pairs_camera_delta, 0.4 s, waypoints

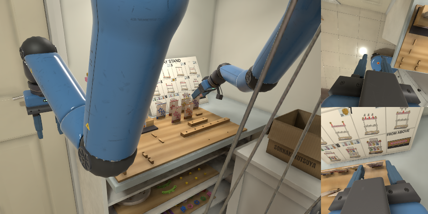R 211 -67 1200, -41 45 79, 82 -19 54, 64. L -315 67 628, -10 89 45, 82 -18 54, 42. Base. Camera 483, 2 -93 -37

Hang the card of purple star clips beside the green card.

R: position x=-7 y=+17 z=+19 rotation rx=+0.5 ry=+0.0 rz=+0.5 | L: position x=+0 y=+0 z=+0 | base forward=+0 left=+0 turn_left=+0.0
